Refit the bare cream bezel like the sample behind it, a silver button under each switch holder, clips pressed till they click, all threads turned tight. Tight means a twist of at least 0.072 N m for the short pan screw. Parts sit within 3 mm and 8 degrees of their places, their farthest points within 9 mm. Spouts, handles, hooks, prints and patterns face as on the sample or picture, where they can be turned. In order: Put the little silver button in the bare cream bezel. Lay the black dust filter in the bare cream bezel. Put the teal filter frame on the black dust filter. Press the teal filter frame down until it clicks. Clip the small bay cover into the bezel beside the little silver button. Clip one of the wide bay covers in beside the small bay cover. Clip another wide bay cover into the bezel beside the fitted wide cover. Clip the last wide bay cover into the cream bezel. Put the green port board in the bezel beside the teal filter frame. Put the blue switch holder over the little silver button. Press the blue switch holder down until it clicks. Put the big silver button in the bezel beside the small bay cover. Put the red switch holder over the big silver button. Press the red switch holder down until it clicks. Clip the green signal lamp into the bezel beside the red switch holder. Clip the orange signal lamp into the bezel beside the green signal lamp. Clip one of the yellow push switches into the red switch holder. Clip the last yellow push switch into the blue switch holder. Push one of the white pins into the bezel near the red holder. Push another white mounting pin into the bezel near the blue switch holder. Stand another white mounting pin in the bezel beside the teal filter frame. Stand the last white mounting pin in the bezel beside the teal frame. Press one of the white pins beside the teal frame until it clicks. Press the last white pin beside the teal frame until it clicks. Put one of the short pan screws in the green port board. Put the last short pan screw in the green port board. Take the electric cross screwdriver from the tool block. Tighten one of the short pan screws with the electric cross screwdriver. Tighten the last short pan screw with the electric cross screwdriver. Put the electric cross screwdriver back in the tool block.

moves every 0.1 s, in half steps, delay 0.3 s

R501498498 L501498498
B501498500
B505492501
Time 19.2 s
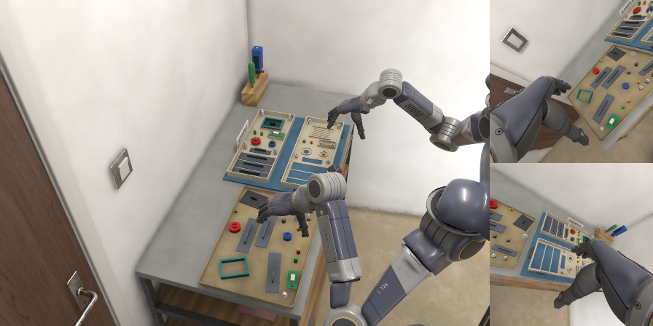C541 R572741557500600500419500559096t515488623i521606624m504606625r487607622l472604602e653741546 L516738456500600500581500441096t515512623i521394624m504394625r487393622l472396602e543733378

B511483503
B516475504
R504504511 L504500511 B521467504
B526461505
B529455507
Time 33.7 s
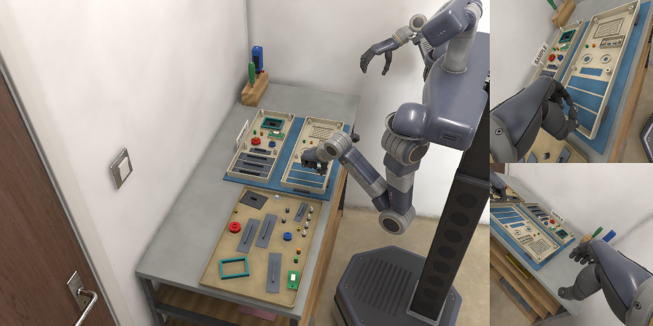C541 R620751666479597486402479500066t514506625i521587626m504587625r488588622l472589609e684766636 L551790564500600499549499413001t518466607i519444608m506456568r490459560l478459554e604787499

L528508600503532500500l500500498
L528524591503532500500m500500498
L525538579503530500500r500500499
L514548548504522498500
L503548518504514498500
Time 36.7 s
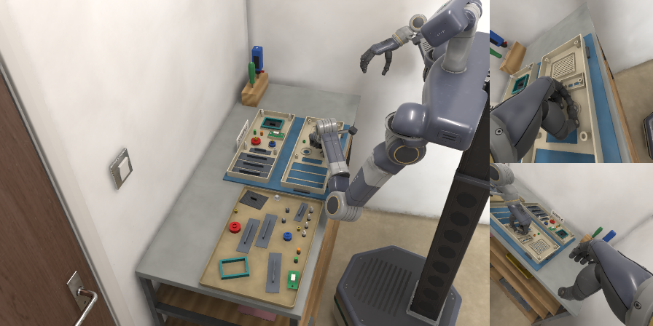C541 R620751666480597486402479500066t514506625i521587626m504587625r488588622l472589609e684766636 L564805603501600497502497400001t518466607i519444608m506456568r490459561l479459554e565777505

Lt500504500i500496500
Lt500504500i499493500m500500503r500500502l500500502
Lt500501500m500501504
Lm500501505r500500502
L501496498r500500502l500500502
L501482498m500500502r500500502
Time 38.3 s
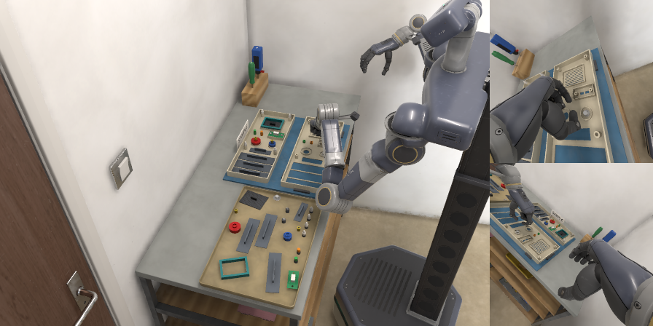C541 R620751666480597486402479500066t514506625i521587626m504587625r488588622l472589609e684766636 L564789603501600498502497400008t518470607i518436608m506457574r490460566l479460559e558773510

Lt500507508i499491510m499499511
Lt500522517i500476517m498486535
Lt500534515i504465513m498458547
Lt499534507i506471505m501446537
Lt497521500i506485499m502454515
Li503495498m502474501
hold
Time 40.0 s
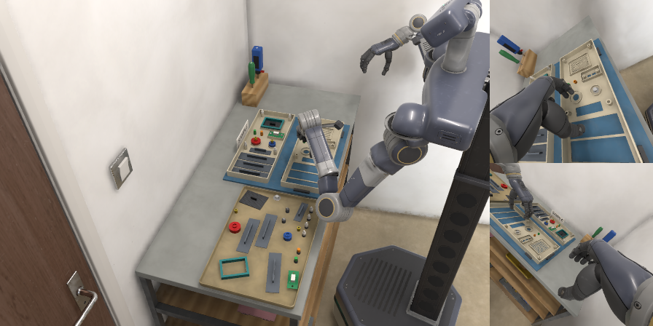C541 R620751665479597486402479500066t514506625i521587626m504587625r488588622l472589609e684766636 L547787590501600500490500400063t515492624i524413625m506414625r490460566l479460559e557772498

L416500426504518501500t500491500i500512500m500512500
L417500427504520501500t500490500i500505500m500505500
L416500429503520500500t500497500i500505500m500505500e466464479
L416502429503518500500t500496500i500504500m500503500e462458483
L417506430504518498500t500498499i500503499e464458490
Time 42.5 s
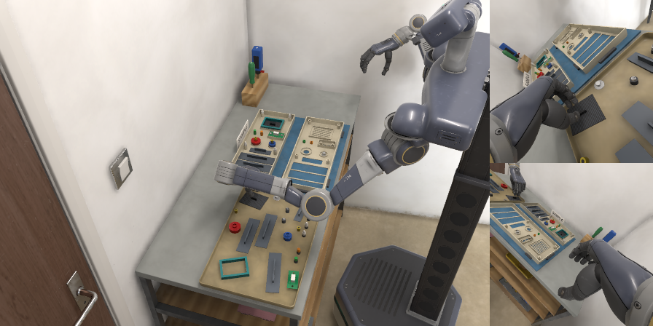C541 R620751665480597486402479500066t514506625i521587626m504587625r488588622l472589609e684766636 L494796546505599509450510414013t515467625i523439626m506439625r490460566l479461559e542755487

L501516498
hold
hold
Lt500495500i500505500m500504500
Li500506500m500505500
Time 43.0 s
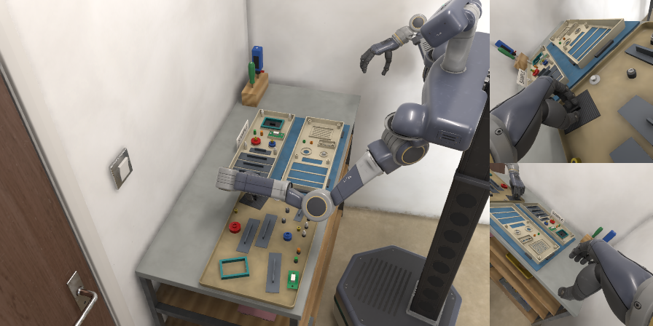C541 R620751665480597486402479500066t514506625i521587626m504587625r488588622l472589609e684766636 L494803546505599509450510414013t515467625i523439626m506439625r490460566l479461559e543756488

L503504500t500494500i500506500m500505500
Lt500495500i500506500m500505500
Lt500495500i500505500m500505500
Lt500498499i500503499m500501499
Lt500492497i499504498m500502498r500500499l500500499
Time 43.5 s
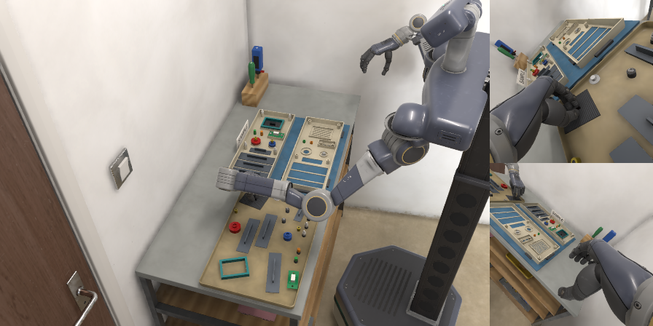C541 R620751665480597486402479500066t514506625i521587626m504587625r488588622l472589609e684766636 L493803546505600509450510414003t515462625i524445626m506444625r490460566l479461559e543756488

Lt501487495i498506497m499504497r500500497l500500497
Lt501486495i498507497m499505498
L504500498r500500497l501500497
L504484498t501488496r500500497
L504464501m500505497l501499498
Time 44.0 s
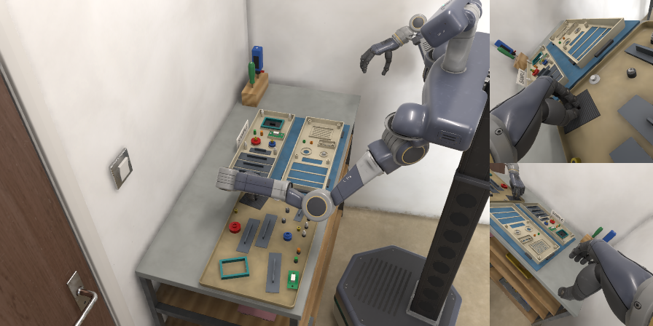C541 R620751665480597486402479500066t514506625i521587626m504587625r488588622l472589609e684766636 L493803546505600509450510414000t515460624i524446626m506446625r490460564l479461557e543756488

L511440512500498500500r500500497l500500498
L524428528500496500500e496494492
L542438549500496500500r500499497l500500498e504504498
L555458568500496500500e509514511
L563476577501496498500e513520519
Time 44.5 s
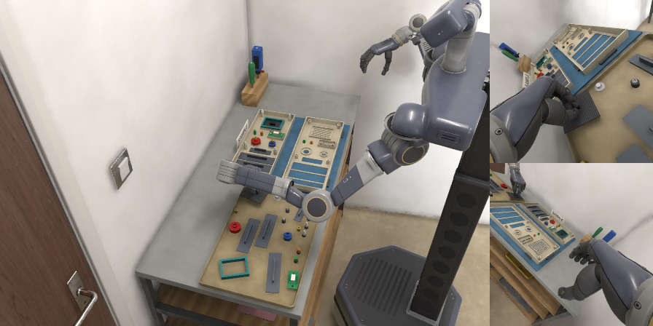C541 R620751665480597486402479500066t514506625i521587626m504587625r488588622l472589609e684766636 L495794548505600508451510413000t515460624i524446626m506446625r490460560l479460554e543756487

L565490578501496498500i498507497r499499498l500499499e513522522
L565496581500494500500
L565498581
L565500578502496501500t502488495r500498499l500499499
L565500578503494500500
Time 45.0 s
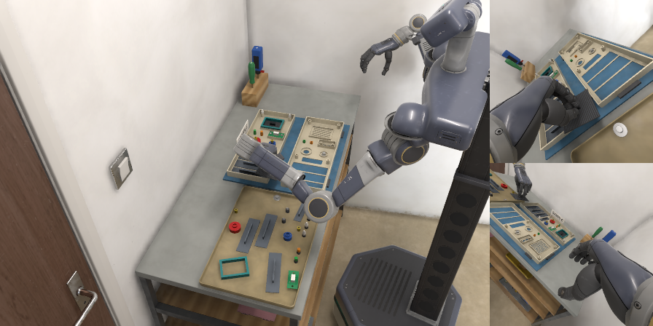C541 R620751666480597486402479500066t514506625i521587626m504587625r488588622l472589609e684766636 L511786567505600509455510411000t515460624i524446626m506446625r490459557l479460552e545760490

L565498578501494498500e503508534
L566498580500496500500e499502536
L563498580502496501500e499500541
L565500578503496500500
L565500578500496500500
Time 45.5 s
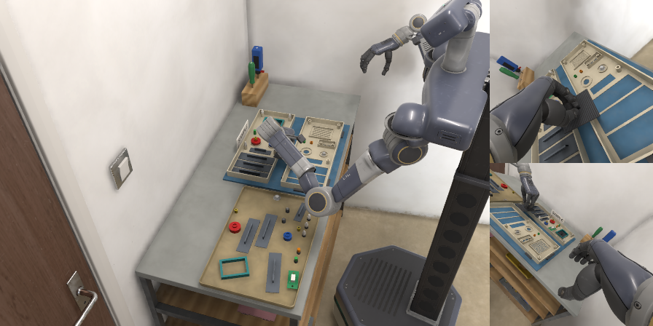C541 R620751666480597486402479500066t514506625i521587626m504587625r488588622l472589609e684766636 L528786589504600509459510409000t515461624i523446625m506446625r490457556l478459551e548764499

L565498578500496500500
L565498578502494501500
L565500578
L565504578501496498500e502486559
L563508577501494498500e505484559
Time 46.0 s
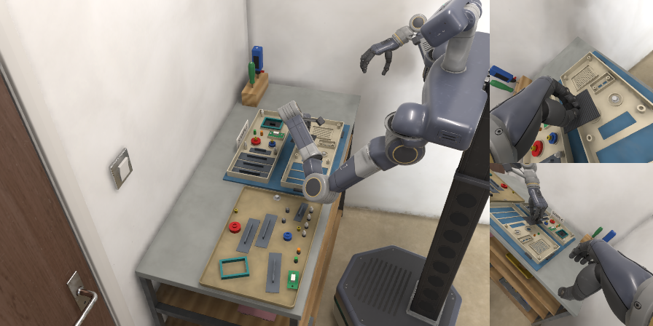C541 R620751666480597486402479500066t514506625i521587626m504587625r488588622l472589609e684766636 L546786612504600509462510408000t515461624i523446625m506446625r490457556l478459551e548763512

L560522572502494501500
L552534562502496501500
L533544538
L514544514
L504530501
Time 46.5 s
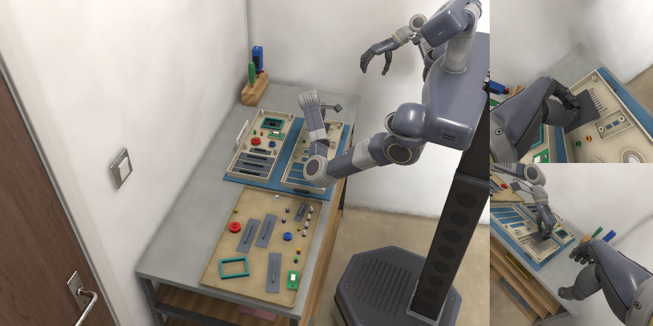C541 R620751666480597486402479500066t514506625i521587626m504587625r488588622l472589609e684766636 L563790633504600509467510406000t515461624i523446625m506446625r490457556l478459551e550760528

hold
L500500497502498501500
hold
hold
hold
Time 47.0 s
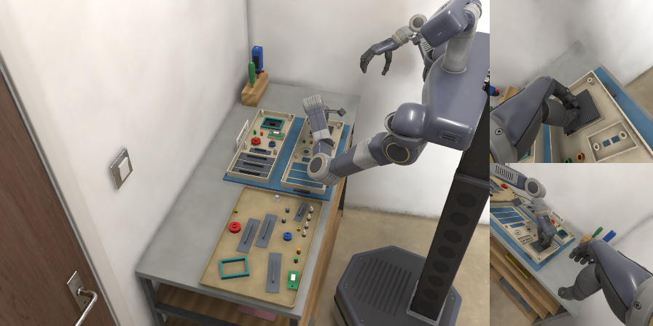C541 R620751665480597486402479500066t514506625i521587626m504587625r488588622l472589609e684766636 L566798637503600509467510406000t515461624i523446625m506446625r490457556l478459551e554762532

hold
L501498496
L500498494
hold
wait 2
L501502498496498502500
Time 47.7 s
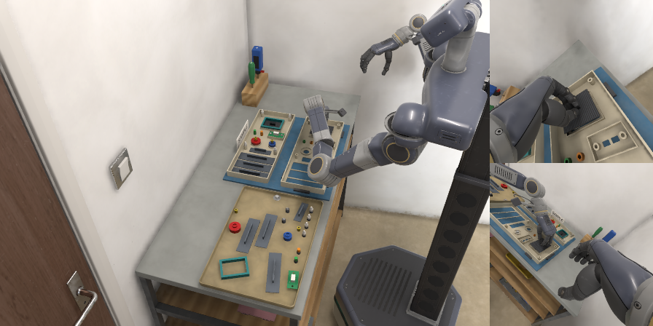C541 R620751666480597486402479500066t514506625i521587626m504587625r488588622l472589609e684766636 L566798637503599510468510406000t515461624i523446625m506446625r490457556l478459551e554762531

L501506498493496502500
L501508498
L501508498
L501506498
L500504500
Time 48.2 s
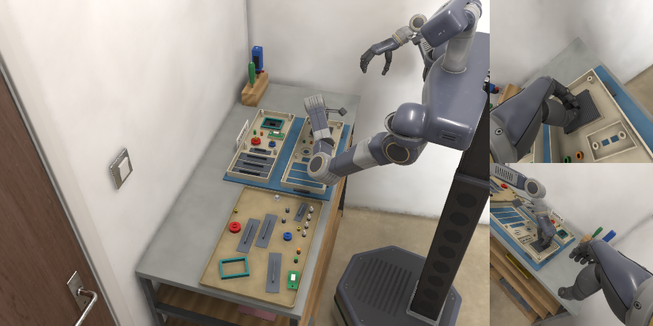C541 R620751666480597486402479500066t514506625i521587626m504587625r488588622l472589609e684766636 L566799637502600507469507405000t515461624i523446625m506446625r490457556l478459551e554761532

L501502496
L504500493i499507497m500504499
L502506494499500502500
L501510498
L501508498
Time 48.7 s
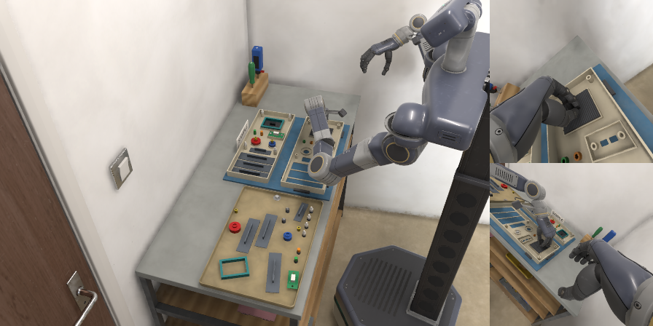C541 R620751666480597486402479500066t514506625i521587626m504587625r488588622l472589609e684766636 L566800637502600507469507405000t515461624i523447625m506446624r490457556l478459551e554762533

hold
L500500497
hold
Lt502491497i498506498m499503498
L500498497t500497499i499502499m500501499
L501494498t500501500i500499500m500499500
Lt500502500i500498500m500498500
Lt500503500i500497500m500497500
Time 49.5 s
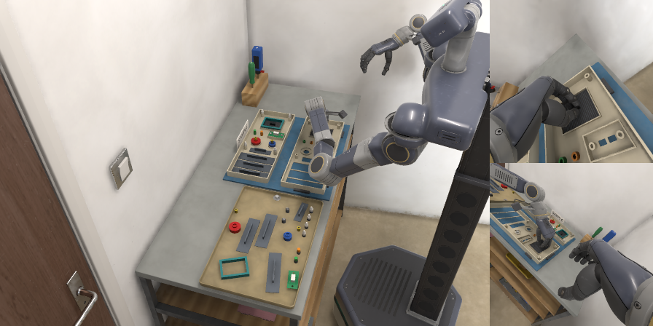C541 R620751666480597486402479500066t514506625i521587626m504587625r488588622l472589609e684766636 L566802637501600506469506405000t515461624i524446625m506446625r490457556l478459551e555762533

L500498497t500504500i500496500m500496500
Lt500503500i500495500m500496500r500501501l500501501
Lr500501502
Lt500501500r500502506l501502505
L501494498t500505500i500496500m500496500r500501504l501501504
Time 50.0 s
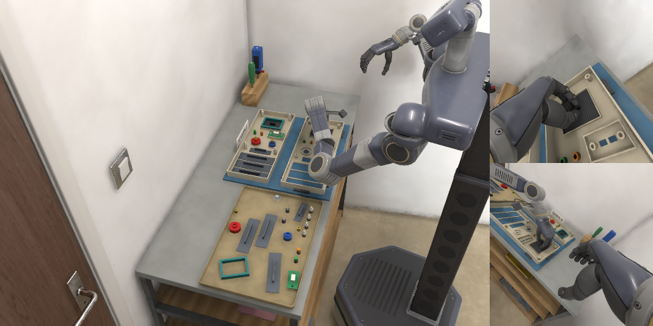C541 R620751666480597486402479500066t514506625i521587626m504587625r488588622l472589609e684766636 L566801637501600506469506405007t515464624i524443625m506442625r490457556l478459551e555762533

L501474498500498500500t500513500i500488500m500488500r500501507
L498452493500494500500t500520500i500480500m500480500l500500502
L486440467500484500500t500525500i500475500m500475500r500501503e481494476
L471440441500474500500t500527500i500474500m500474500r500500502l500500502e479504454
L459456418500468500500t500524499i500478499m500477500e489520436
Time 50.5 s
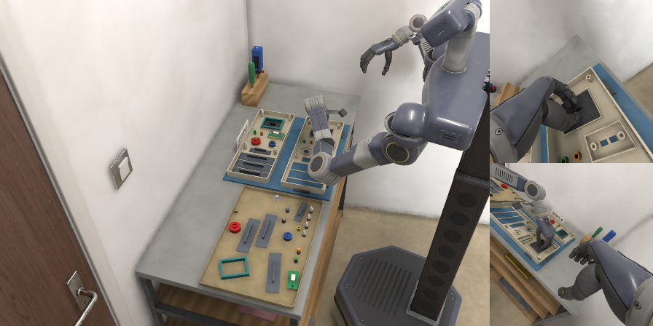C541 R620751666480597486402479500066t514506625i521587626m504587625r488588622l472589609e684766636 L566799637501600506470506405021t515471624i524435625m506435625r490459562l479460555e554761533

L452476407498468499500t500515499i500487499l500500502e501530425
L451490403498468499500
L449498402497468500500i500498500
L450500401497468500500l501500501
L450500401497468500500
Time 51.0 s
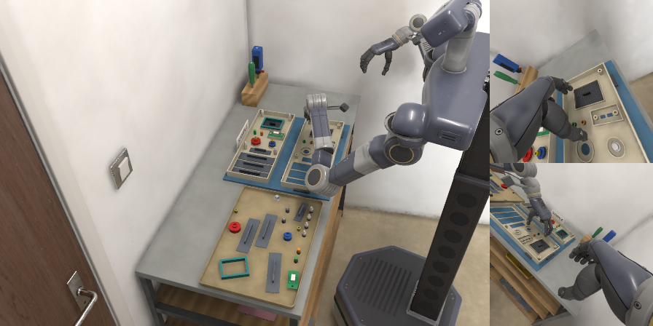C541 R620751665479597486402479500066t514506625i521587626m504587625r488588622l472589609e684766636 L558787621500600506493506400094t515508624i524399625m506398625r490460566l478461558e551765519

L449500402497468500500e540528437
L449502402498468499500e543524442
L449502402498468499500
L450502401497468500500
L449500402497468500500
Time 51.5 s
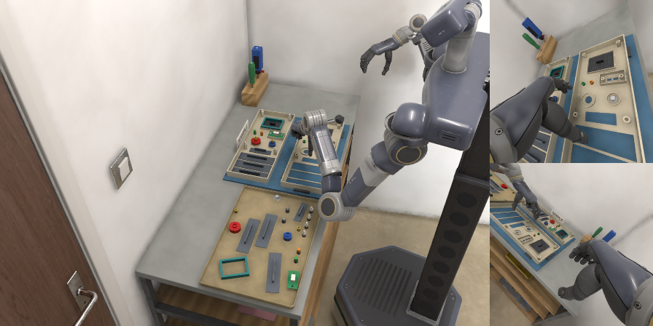C541 R620751666479597486402479500066t514506625i521587626m504587625r488588622l472589609e684766636 L544786595498600505523506403096t515510624i524397625m506397625r490460566l479461559e560774500

L449500402497468500500
L448502401498468499500e542512478
L448502401498470499500e537510481
L449500402497468500500e530508486
L451500403497468500500e525504489
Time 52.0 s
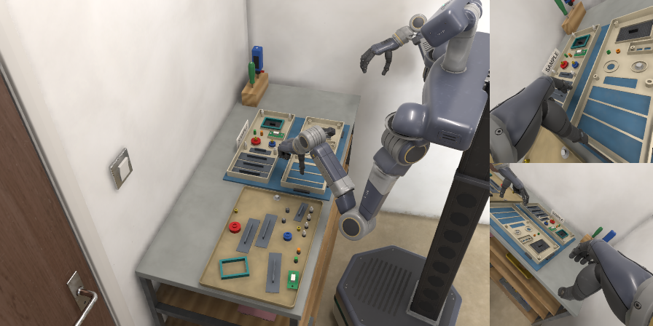C541 R620751666479597486402479500066t514506625i521587626m504587625r488588622l472589609e684766636 L529786569497600504552505415096t515510624i524397625m506397625r490460566l479461559e575781490

L451500403498468499500e519502490
L451500403498468499500e510500488
L449500402498468499500e504498485
L449500402500468500500e499496483
L449500402500468500500
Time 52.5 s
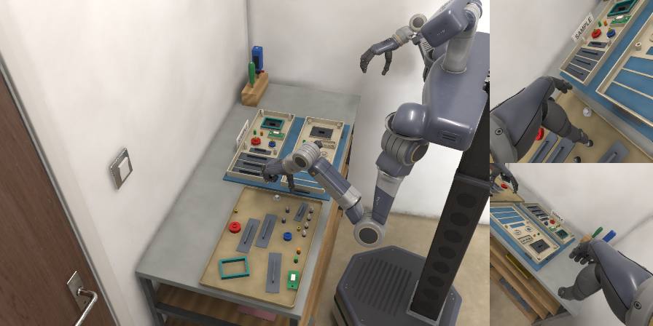C541 R620751666480597486402479500066t514506625i521587626m504587625r488588622l472589609e684766636 L515786542497600503575504434096t515510624i524397625m506397625r490460566l479461559e584783486

L449498402498468499500
L451498403498468499500
L451500403499468502500
L451500403499468502500
L451500403500468500500e478482471
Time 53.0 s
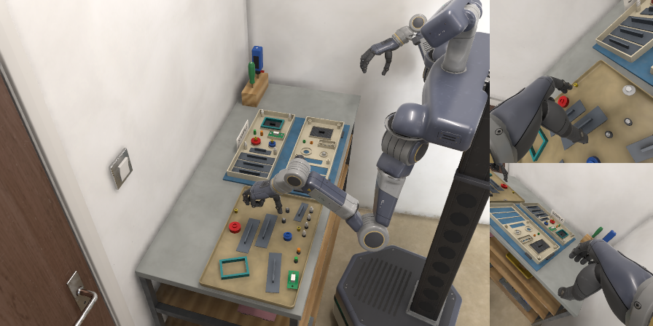C541 R620751665480597486402479500066t514506625i521587626m504587625r488588622l472589609e684766636 L501786516498600501591502459096t515510624i524397625m506397625r490459566l479461559e583781481

L451502403500468500500e476480469
L451506403498468499500e477480475
L452516407498468499500e479482482
R501500498 L458528417499470502500e485488487
L471540441499478502500
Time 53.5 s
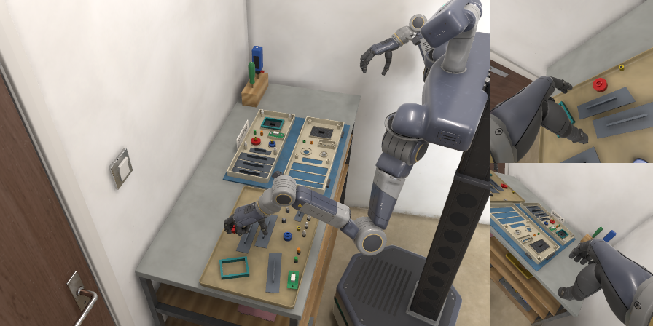C541 R620751665480597486402479500066t514506625i521587626m504587625r488588622l472589609e684766637 L487787490498600501599502488096t515510624i524397625m506397625r490460566l479461559e578777475

L484544466499488502500
L495528488500494500500
hold
hold
hold
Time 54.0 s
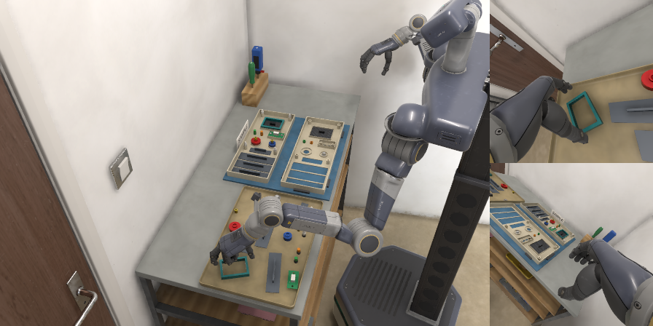C541 R620751665480597486402479500066t514506625i521587626m504587625r488588622l472589609e684766636 L477795471499600500599501511096t515510624i524397625m506397625r490459566l479461559e575775472

hold
L502500501
L503500503
hold
hold
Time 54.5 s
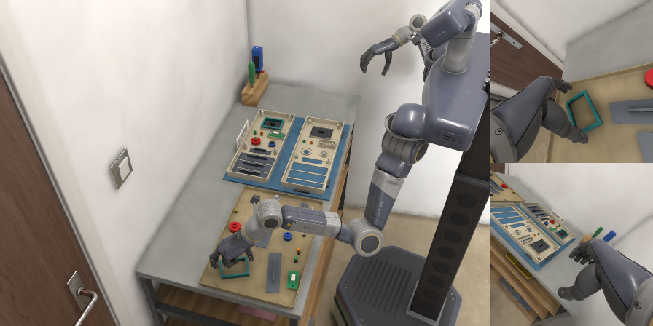C541 R620751665480597486402479500066t514506625i521587626m504587625r488588622l472589609e684766637 L477796471499600500599501512096t515510624i524397625m506397625r490459566l479461559e575775472

hold
L500514497
L500528497
L501532498
L501528498
L501516498
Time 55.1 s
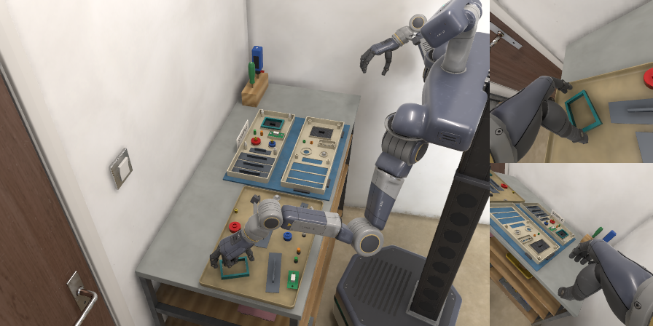C541 R620751665480597486402479500066t514506625i521587626m504587625r488588622l472589609e684766637 L477798471499600500599501512096t515510624i524397625m506397625r490459566l479461559e575776473

hold
hold
Lt500493501i500505500m500505500
Lt500492501i500506500
Li500505500m500505500
Lt500496500i500505500m500505500
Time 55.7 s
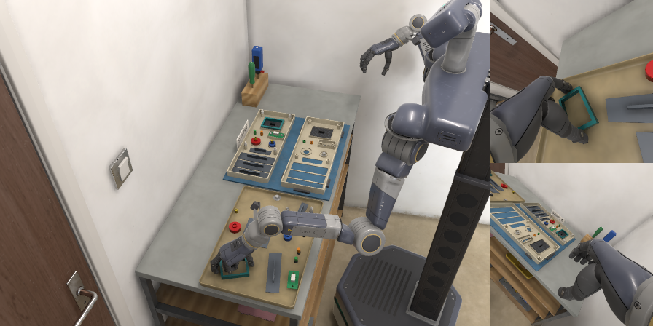C541 R620751665480597486402479500066t514506625i521587626m504587625r488588622l472589609e684766637 L476803471499600500599501512096t515510624i524397625m506397625r490460566l479461559e577777474

Lt500499500i500502500m500501500
Lt500490501i499505501m500504500r500500499l500500499
Lt501481502i499508502m500507501r500500497l500500497
Lt501475501i499511501m500511500
Lt501477501i499512501r500500497l501500497
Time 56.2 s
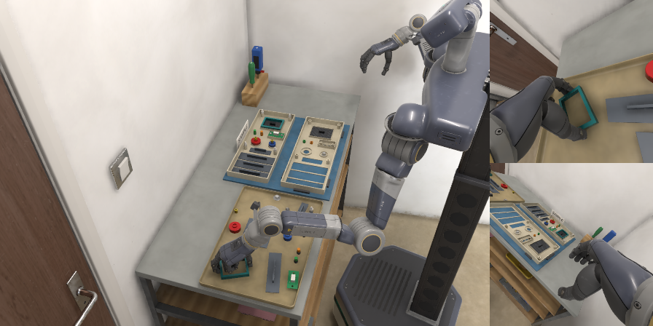C541 R620751665480597486402479500066t514506625i521587626m504587625r488588622l472589609e684766637 L476803471499600500599501512086t515504624i524403625m506403625r490460566l479461559e577777474

Li499513501m500512499r500500497l501499498
Lr500500497l501499498
Lm500511500r500500497l500500498
hold
L501496498i500512501r500500497l500500498
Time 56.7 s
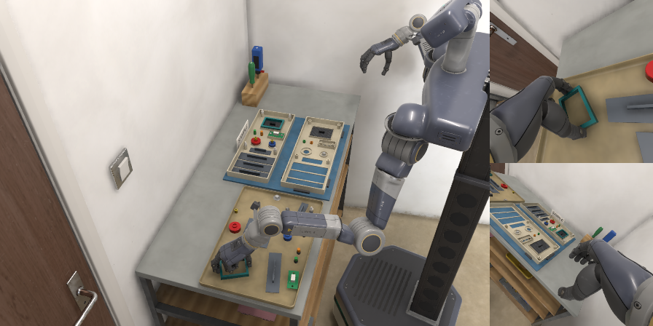C541 R620751665480597486402479500066t514506625i521587626m504587625r488588622l472589609e684766637 L476803471499600500599501512083t515501625i524404625m506403625r490460562l479460556e577777474

L503480500
L505458504499502502500
L513438522500504500500t500477500r499499498l500499499
L524428543500504500500
L537442568500506500500e500502506
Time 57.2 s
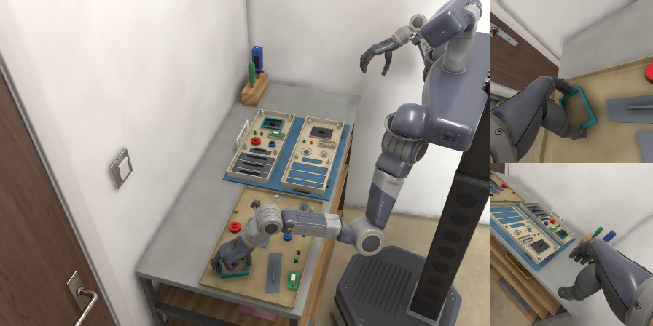C541 R620751665480597486402479500066t514506625i521587626m504587625r488588622l472589609e684766637 L477801471499600500599501512083t515501625i524404625m507403625r490460558l479460552e576777474

L548464585500508500500r500498499l500499499e513510516
L553484595501508498500e519518527
L554494598501508498500e520520532
L554498598501508498500e520518532
L553498595500508500500e518516531
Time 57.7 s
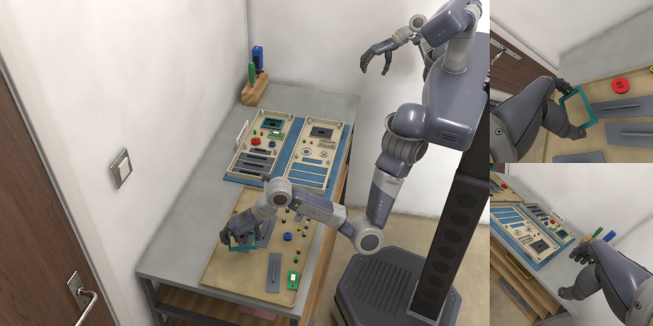C541 R620751665480597486402479500066t514506625i521587626m504587625r488588622l472589609e684766636 L485787488498600499600502506083t514501625i524404625m507403625r490458556l478458551e576777475

L553498595500508500500e515514529
L554500598501506498500e511510527
L554500598501506498500t502477501m499511500e506508524
L552500596500508500500e500506521
L553500595500508500500e492502519
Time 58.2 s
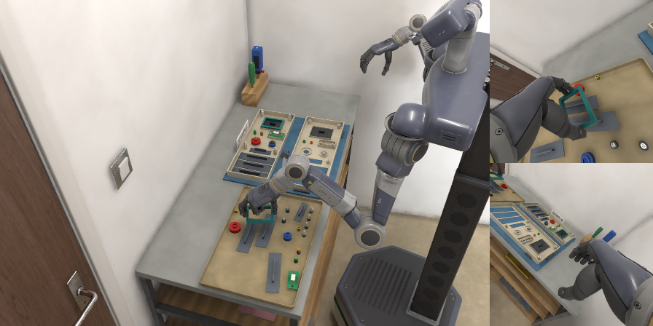C541 R620751665480597486402479500066t514506625i521587626m504587625r488588622l472589609e684766636 L500786515498600500600502499083t514501625i524404625m507403625r490457556l478458551e582782484

L553500595500508500500
L553498595501508498500
L552498596501508498500
L552500596500508500500
L553500595500508500500e453486531
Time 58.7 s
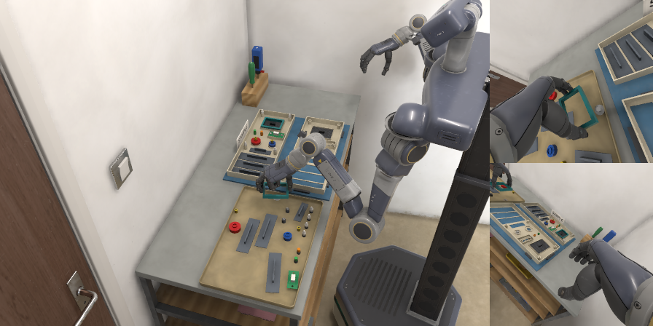C541 R620751665480597486402479500066t514506625i521587626m504587625r488588622l472589609e684766636 L515786541498600500600502493083t515501625i524404625m506404625r490457556l478458551e582783490

L553500595501508498500e449482538
L552500594501508498500e452480551
L553498595500506500500e457478560
L552498596502506501500e460476569
L552498596503508500500e469474574
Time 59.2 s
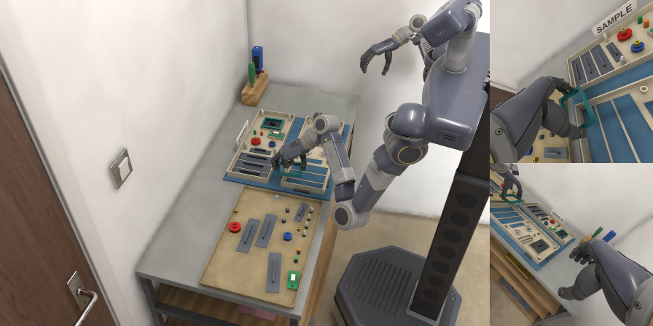C541 R620751666480597486402479500066t514506625i521587626m504587625r488588622l472589609e684766636 L529787568499600500599501485083t515501625i524404625m506404625r490457556l478458551e570780499

L553500595501508498500e480472577
L553498595500508500500e487470581
L553498595500508500500e494470581
L553498595501508498500e503468581
L553500595503508500500e509466579
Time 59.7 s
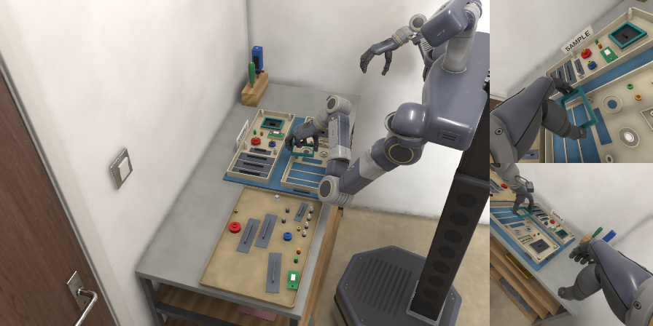C541 R620751666480597486402479500066t514506625i521587626m504587625r488588622l472589609e684766636 L544787595498600500598501479083t515501625i524404625m506404625r490457556l478458551e561773518

L553502595503508500500
L553506592503508500500
L551518588500508500500
L545532580500508500500
L529542553
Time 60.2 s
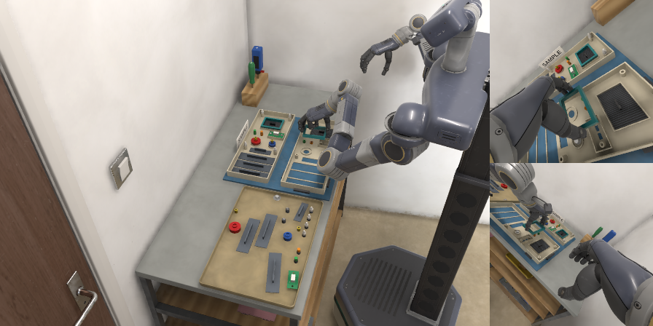C541 R620751666480597486402479500066t514506625i521587626m504587625r488588622l472589609e684766636 L558787621499600500596501472083t515501625i524404625m506404625r490457556l478458551e563764541

L513546524503504500500
L503532503
hold
hold
hold
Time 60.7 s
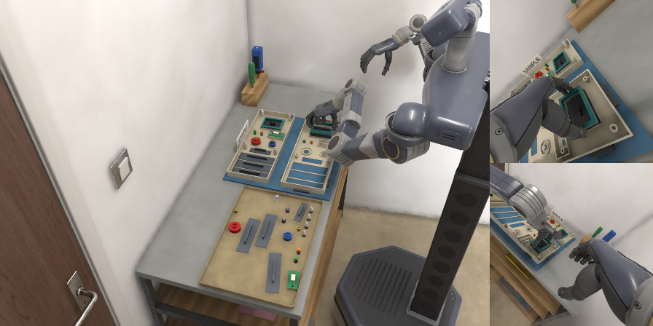C541 R620751666480597486402479500066t514506625i521587626m504587625r488588622l472589609e684766636 L567797637499600500595501467083t515501625i524404625m506404625r490457556l478458551e571759553

hold
hold
hold
Lt500477500i499512501m500511500
hold
L500498497
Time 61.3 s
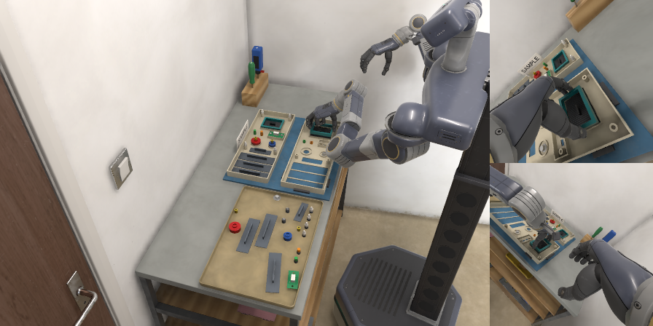C541 R620751666480597486402479500066t514506625i521587626m504587625r488588622l472589609e684766636 L567797637499600500594501467083t515501625i524404625m506404625r490457556l478458551e571759552

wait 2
L500504497499498502500
L498510499
L498510499
L501506498
L501504498
L500504500
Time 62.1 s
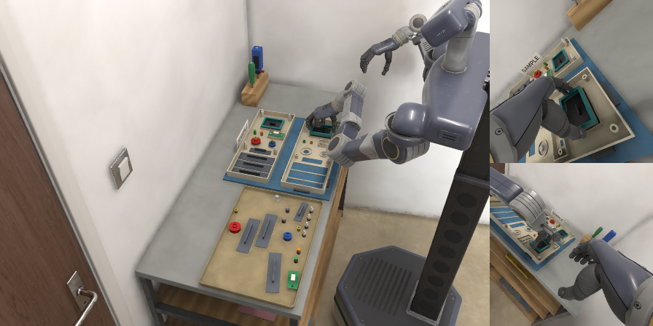C541 R620751666480597486402479500066t514506625i521587626m504587625r488588622l472589609e684766636 L566799637498600500595502468083t515501625i524404625m506404625r490457556l478458551e572759552

L501502496
L504502493
L501504496
L500504497
hold
